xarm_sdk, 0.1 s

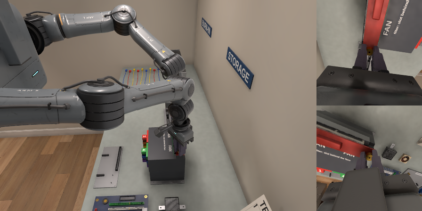R 571 -3 190, 0 0 -100, 55 -84 0, 17. L 571 182 190, 0 0 -100, -100 2 0, 17. Base. Camera 499 -557 806, -1 82 -58, 100 -2 -4
right.set_servo_cartesian([571.1, -2.7, 190.4, 179.9, -0.2, 33.2])
right.set_gripper_position(150)
left.set_servo_cartesian([571.5, 181.8, 189.7, 180.0, 0.0, -91.0])
left.set_gripper_position(150)
base.move(0.0, 0.0, 0.0)

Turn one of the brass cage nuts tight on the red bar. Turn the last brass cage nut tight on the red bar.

right.set_servo_cartesian([571.2, -2.8, 190.4, 179.9, -0.2, 32.7])
right.set_gripper_position(285)
left.set_servo_cartesian([571.4, 181.8, 190.6, 180.0, 0.0, -91.3])
left.set_gripper_position(285)
base.move(0.1, 0.0, 0.0)
